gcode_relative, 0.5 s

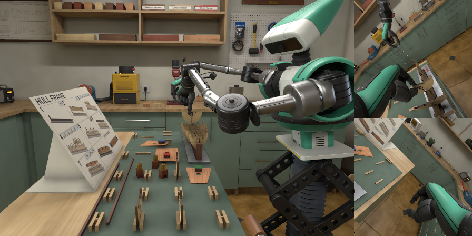R 547 -439 173, 0 0 -100, 96 28 0, 5, tips 15 33 124, 16 61 125, 6 43 74, -10 40 66, -22 39 60. L 472 -140 148, 0 -5 -100, -18 98 -5, 0, tips 15 -39 124, 16 -54 125, 6 -45 63, -10 -42 56, -22 -42 51. Base. Camera 442 970 335, 8 -98 -19, -100 -8 1

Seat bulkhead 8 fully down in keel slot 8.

T1 G91 G1 X0.0 Y0.0 Z0.0 A0.0 B0.0 C0.0 S4.8
T2 G91 G1 X0.0 Y1.0 Z-20.7
T2 M100 (thumb) 1.9 -0.4 0.1
